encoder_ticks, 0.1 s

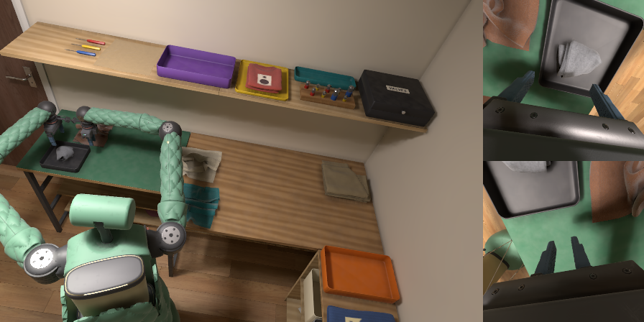R joints 109 13 -107 77 110 -81 -10, 870 88 132, 0 1 -100, 94 -34 0, 28. L joints 97 39 -90 77 95 -95 -72, 937 272 133, 0 -1 -100, -94 34 0, 101. Torso joints 478. Base. Camera -620 -147 1547, 61 -31 -73, -30 -94 15
3283,2196,829,2929,3303,1123,1935,28,3154,2487,1020,2922,3124,970,1234,101,478,0,0,2048

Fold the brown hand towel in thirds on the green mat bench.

3283,2196,829,2929,3303,1123,1935,28,3154,2487,1020,2922,3124,970,1234,101,478,21,5,2038
